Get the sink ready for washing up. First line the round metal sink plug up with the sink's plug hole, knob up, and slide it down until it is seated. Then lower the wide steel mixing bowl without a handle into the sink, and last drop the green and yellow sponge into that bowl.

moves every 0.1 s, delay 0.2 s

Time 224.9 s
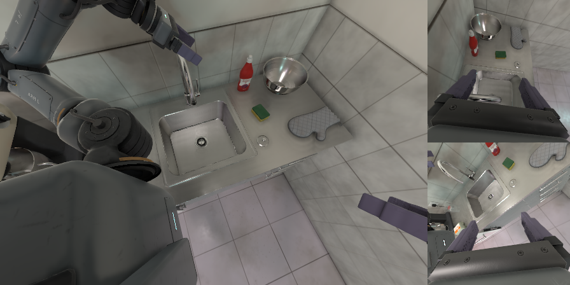C566 R578574250467575557591542497094e571540143 L487576364569570515527495404094e380563325 E570565

hold
R500498500 L500498500
R500494500e500494500 L500494500e500494500
R500488500e500487500 L500488500e500487500
R500482500e500482500 L500482500e500481500
R501478500e500479500 L500477500e500479501
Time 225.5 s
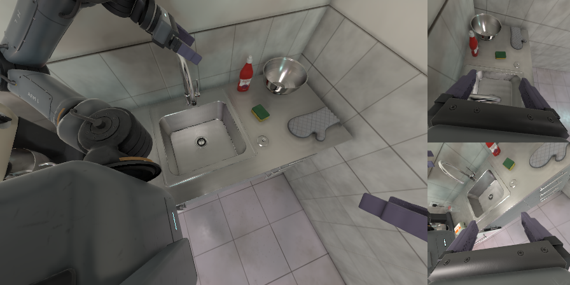C566 R578574250467575557591542497094e571541143 L487576364569570515527495404094e380564325 E570565

R500473500e499476501 L500473500e501476502
R500475500e499477501 L500476500e501477501
R500479500e500480500 L500480500e500480500
R500481500e500480500 L500480500e500480500
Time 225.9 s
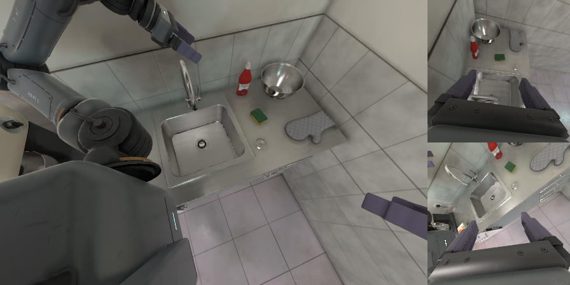C566 R579572250467575557591542497094e570540143 L487574364569570515527495404094e380563325 E570565

R500482500e500480500 L500481500e500480500
R500481500e500480500 L500481500e500480500
R500480500e500480500 L500480500e500480500
R500479500e500480500 L500480500e500480500
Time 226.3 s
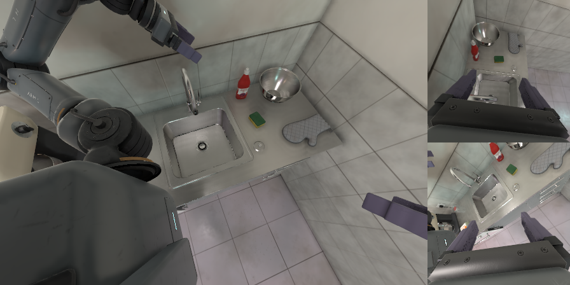C566 R579573250467575557591542497094e570540143 L487574364569570515527495404094e380563325 E570565

R500480500e500480500 L500480500e500480500
R500481500e500481500 L500481500e500480500
R500481500e500481500 L500481500e500480500
R500481500e500481500 L500481500e500481500
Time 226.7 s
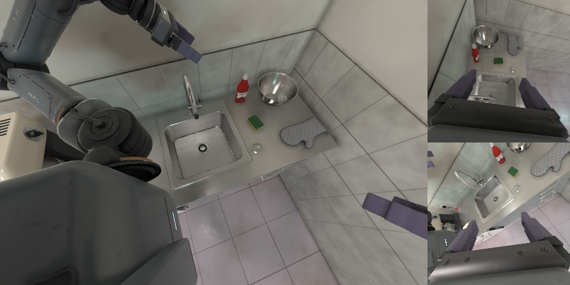C566 R579573250467575557591542497094e570540143 L487574364569570515527495404094e380563325 E570565

R500482500e500481500 L500481500e500481500
R499482500e500481500 L500481500e500481500
R500484500e501483499 L500484500e499482499
R500489500e501487499 L500490500e499487498
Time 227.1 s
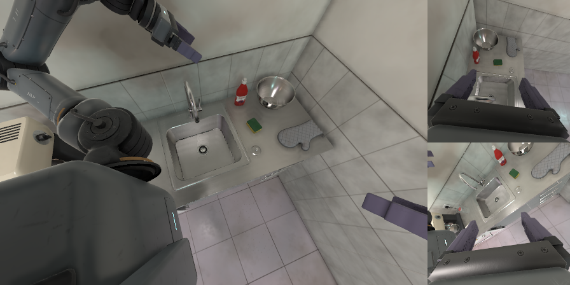C566 R579573250467575557591542497094e570540143 L487574364569570515527495404094e380563325 E570565

hold
hold
L500499500
hold
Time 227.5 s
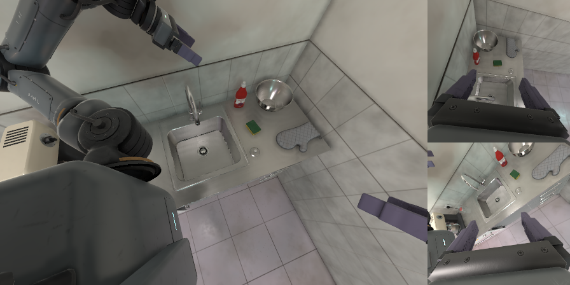C566 R578575250467575557591542497094e571540143 L487576364569570515527495404094e380563325 E570565

hold
hold
B500499503
B501499510
B502498517
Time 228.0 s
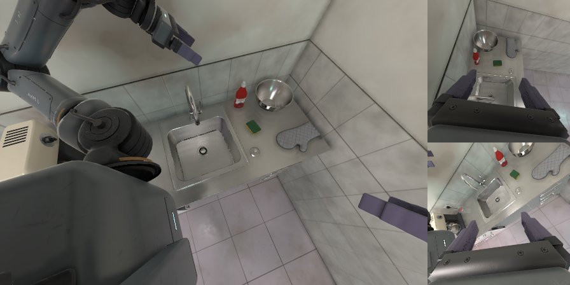C566 R578574250467575557591542497094e570540143 L487576364569570515527495404094e380563325 E570565

B502497524
B502495530
B503494537
B504494543
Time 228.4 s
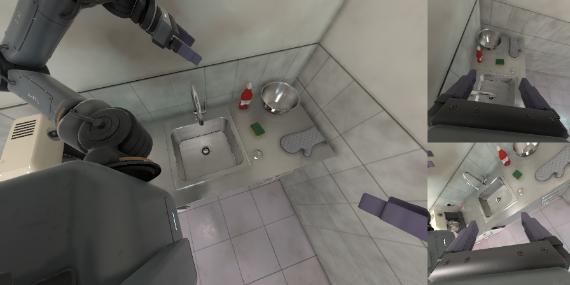C566 R578574250467575557591542497094e569540142 L487576364569570515527495404094e381563326 E570565

B504493549
B505492554
B505492559
B506491564
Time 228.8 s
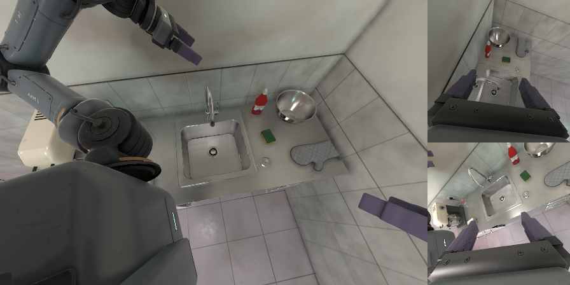C566 R578574250467575557591542497094e569540141 L487576364569570515527495404094e382563327 E570565

B506490569
B507490573
B507490575
B507489578
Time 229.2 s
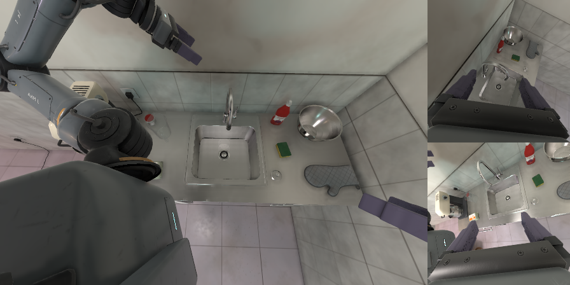C566 R579574250467575557591542497094e568540140 L487576364570570515527495404094e382563328 E570565

B507488580
B508488582
B508489583
B508489584
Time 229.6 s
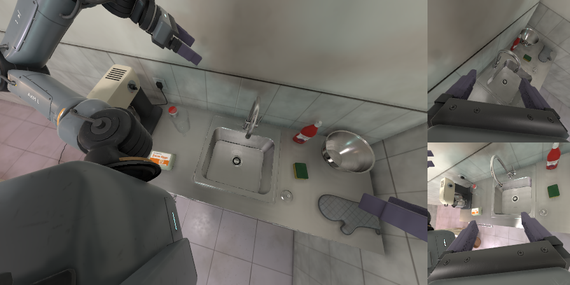C566 R578574250467575557591542497094e568540140 L487576364570570515527495404094e383563328 E570565

B507488584
B507488583
B507489581
B508489579
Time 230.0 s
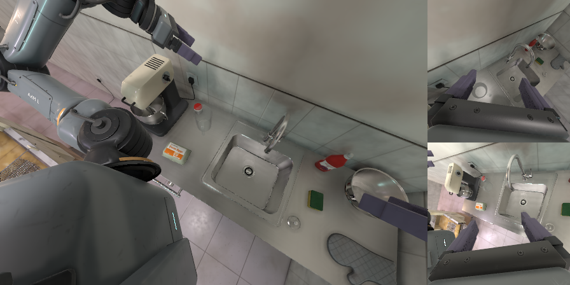C566 R578574250467575557591542497094e568540140 L487576364570570515527495404094e383563328 E570565

B507489577
B507489574
B506490571
B506491567
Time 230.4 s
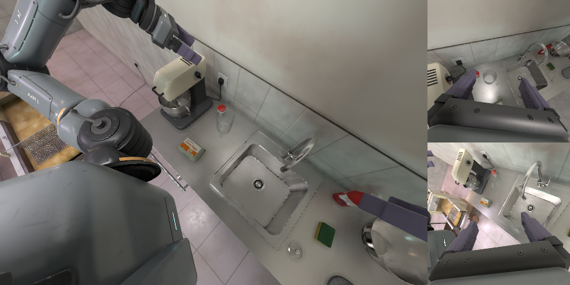C566 R578574250467575557591542497094e568540140 L487576364570570515527495404094e382563328 E570565

B506491562
B505492557
B505493552
B504494546
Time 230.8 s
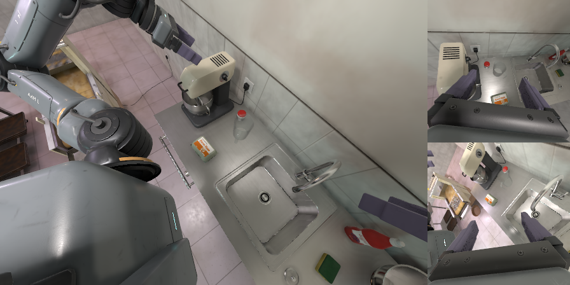C566 R578574250467575557591542497094e568540141 L487576364570570515527495404094e382563327 E570565

B503494540
B503495534
B502496528
B502497521
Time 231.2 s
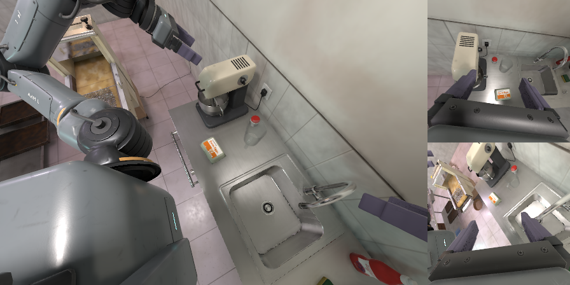C566 R578574250467575557591542497094e571540143 L487576364570570515527495404094e380563325 E570565

B501498514
B501499507
hold
hold
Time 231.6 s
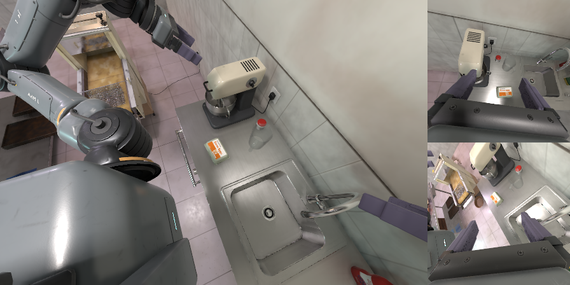C566 R578574250467575557591542497094e570540142 L487576364569570515527495404094e380563325 E570565

hold
hold
E493500
E475499
E448499
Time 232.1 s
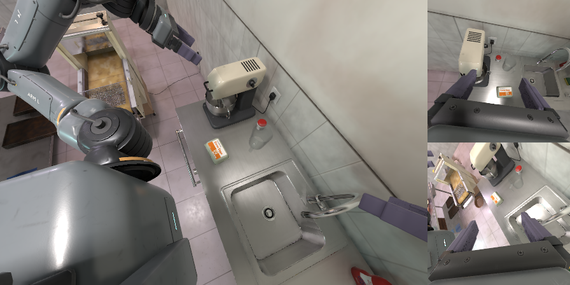C566 R578574250467575557591542497094e571540143 L487576364569570515527495404094e380563325 E570565

E417498
E389498
E366497
E349497
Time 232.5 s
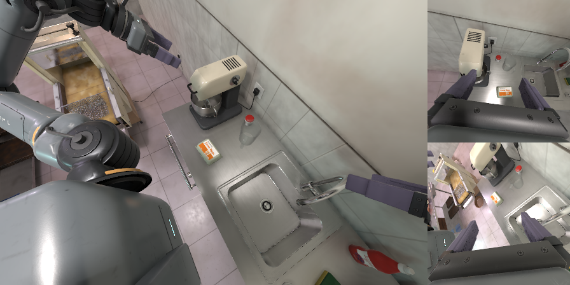C566 R574574264457575550590542514094e586540157 L464576359565570528544495410094e365563301 E560565

E339497
E336497
E342497
E355497
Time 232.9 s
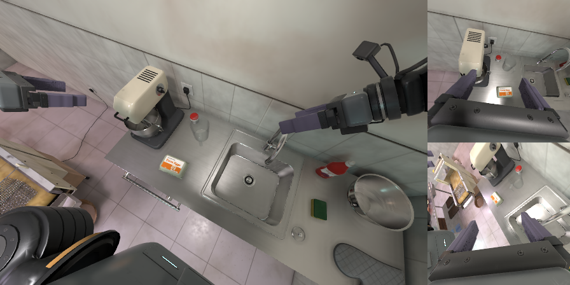C565 R542574300436575516565542564094e614540220 L397576313537570561588495453094e351563209 E524564

E376497
E402498
E433499
hold
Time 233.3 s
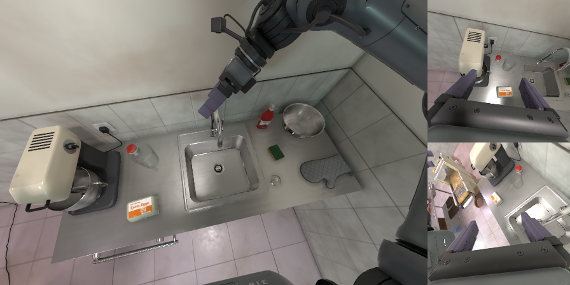C564 R492575311440575473513542590094e599540291 L370576233492570571599495516094e396563122 E487564

hold
hold
hold
hold
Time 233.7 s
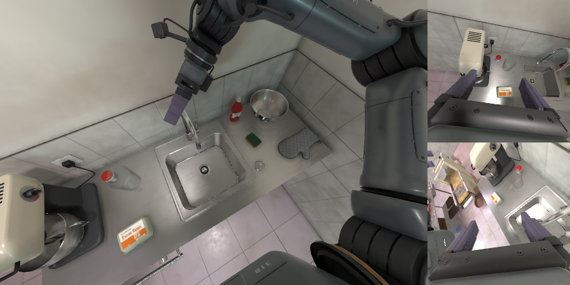C564 R475575307447575461492542590094e583540312 L373576203477570567593495538094e424563101 E474563

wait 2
R504505500501502500500
R509512500501504499500
R517523500502507499500
R524533500503510499500
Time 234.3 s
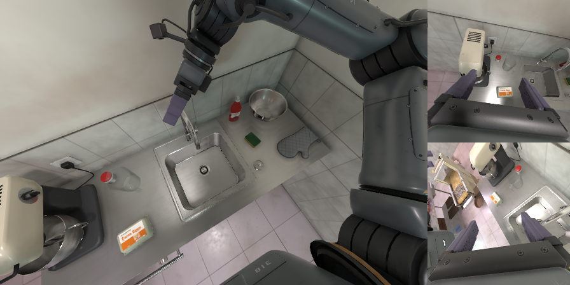C564 R474575307447575461492542591094e583541312 L373576202476570567592495538094e425563101 E473563

R530540500504513498500
R533542501504514497500
R533543501504514498500
R533544501504514498500
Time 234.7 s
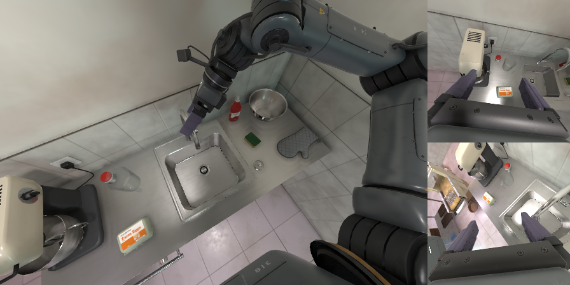C564 R483587307444578470504538592094e597549311 L373576202476570567592495538094e425563101 E473563

R534544500504514498500
R534543500504514498500e534514481
R534544501504514497500e530513481
R534543501504515497500
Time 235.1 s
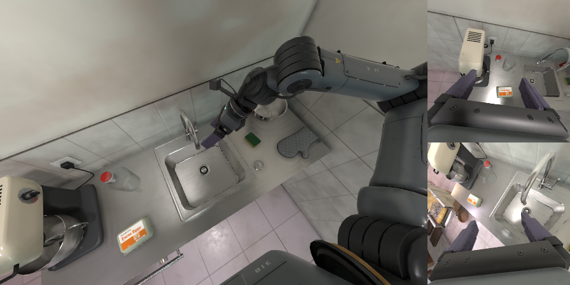C564 R499608307442581490528531591094e613559305 L373576202476570567592495538094e425563101 E473563

R535543500504515498500
R535543500505514498460
R535544501505514497460
R535544501504514497460
